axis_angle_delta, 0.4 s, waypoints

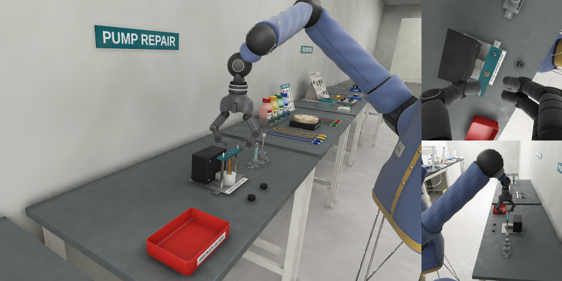R 705 45 976, 0 0 -100, -100 8 0, 38, tips 0 -31 159, 15 29 160, -15 29 160. Camera 623 958 1289, 17 -94 -31, -98 -19 4

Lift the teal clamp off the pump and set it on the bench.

position: 1.4 -1.4 -1.8; rotation: -0.02 -0.01 -1.00 17.2; gripper: 3.8; thumb: 0.0 0.1 0.0; index: 0.0 0.0 0.0; middle: 0.0 0.0 0.0
